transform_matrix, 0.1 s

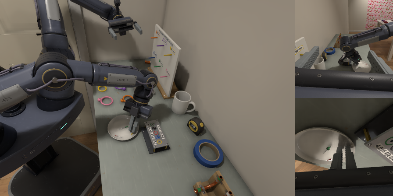R 439 198 23, 2 -45 -89, 100 5 0, 7. L 252 446 309, 80 -60 -7, -60 -79 -13, 110. Camera 645 -166 591, -29 68 -67, 88 47 9
right matrix: -0.046 0.999 0.019 0.439 0.890 0.050 -0.453 0.198 -0.454 -0.004 -0.891 0.023; gripper: 0.007
left matrix: -0.025 -0.605 0.796 0.252 -0.148 -0.785 -0.601 0.446 0.989 -0.133 -0.070 0.309; gripper: 0.110

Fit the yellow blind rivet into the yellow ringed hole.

right matrix: -0.046 0.999 0.019 0.437 0.891 0.050 -0.452 0.198 -0.453 -0.003 -0.892 0.022; gripper: 0.008
left matrix: -0.026 -0.605 0.796 0.252 -0.149 -0.785 -0.601 0.446 0.988 -0.134 -0.070 0.309
